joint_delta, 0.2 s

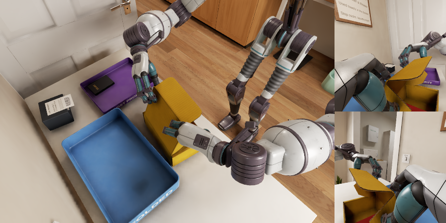R joints 51 30 -27 97 78 -52 -4, 756 -47 187, 1 63 -77, 77 48 41, 51, tips 22 23 153, 29 94 155, 6 93 155. L joints 62 35 -31 77 106 -68 -34, 786 144 188, -16 -60 -78, -59 69 -42, 50, tips 21 -22 153, 30 -93 154, 5 -94 154. Torso joints 510. Base. Camera 1051 423 834, -35 -47 -81, -77 63 -4

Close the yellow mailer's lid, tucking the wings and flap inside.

R497506487503509484476499t500501500i501499500m500500500 L499509480503505485478499t501499500i500500500m500500500 B500500500
